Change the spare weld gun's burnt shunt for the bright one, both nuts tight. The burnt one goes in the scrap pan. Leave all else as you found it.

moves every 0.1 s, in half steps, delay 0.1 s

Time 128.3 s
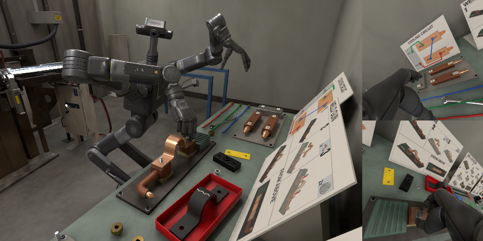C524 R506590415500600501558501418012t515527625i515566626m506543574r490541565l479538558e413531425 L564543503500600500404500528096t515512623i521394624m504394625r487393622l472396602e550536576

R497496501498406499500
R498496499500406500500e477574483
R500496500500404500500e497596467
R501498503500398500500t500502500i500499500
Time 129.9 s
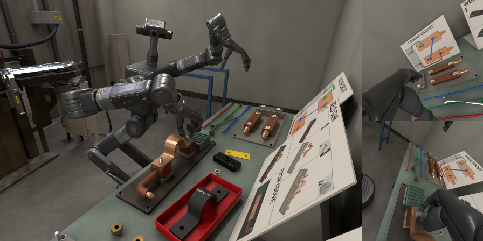C524 R506589415500600500583500556004t516533625i516560626m507544571r491540563l479540556e414558416 L564543503500600500404500528096t515512623i521394624m504394625r487393622l472396602e550536576

R498496503498608499500m500500497r500500497l500500498
R499496502498602499500
R499498502498598499500t503512497m500500497r499501497l500501498
R499498502498598499500
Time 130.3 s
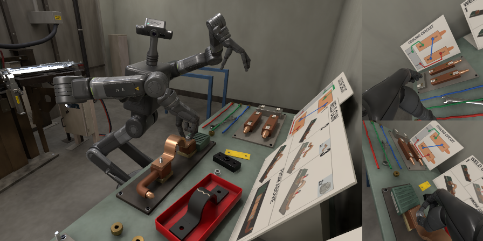C524 R506589416499600500600501496003t513534624i516560626m507544567r491540559l479540554e405547423 L564543503500600500404500528096t515512623i521394624m504394625r487393622l472396602e550536576

R497498501498596499500m500500497l500501498
R497498501500600500500m500501498r500501499e540460492
R499498502500604500500
R498498503500604500500e579478472
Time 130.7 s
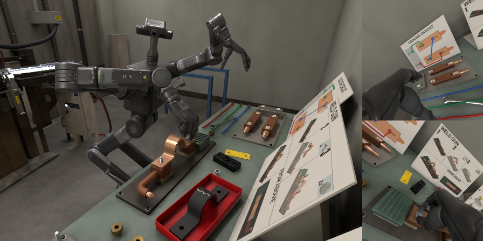C524 R506590415500600500577500436003t515534625i516561626m507544563r490541557l478541551e408538424 L564543503500600500404500528096t515512623i521394624m504394625r487393622l472396602e550536576

R498498503498598499500r500501499l500501500e587480475
R496498502500596500500
R496496502500604500500
R496498502500616500500
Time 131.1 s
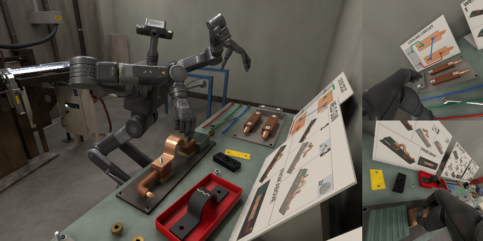C524 R506590415500600500521500402004t515534625i516560626m507545563r490542556l478542551e424533420 L564543502500600500404500528096t515512623i521394624m504394625r487393622l472396602e550536576

R498498503500622500500e620412543
R498498503500624500500
R498496503500622500500
R498498503500612500500t501508497i501492497
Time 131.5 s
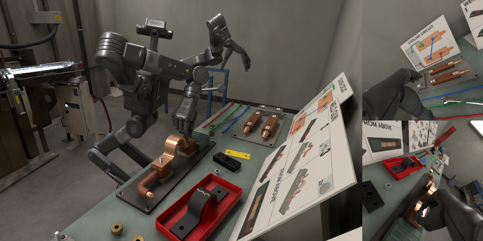C524 R506590415500600500445500417004t516533625i516560626m507545563r490542556l478542551e446516427 L564543503500600500404500528096t515512623i521394624m504394625r487393622l472396602e550536576

R498498503500576500500t500502499i500498499
R498498503500536500500t500499500i500501500
Rt500499500i500501500
R498496503t500498500i500502500
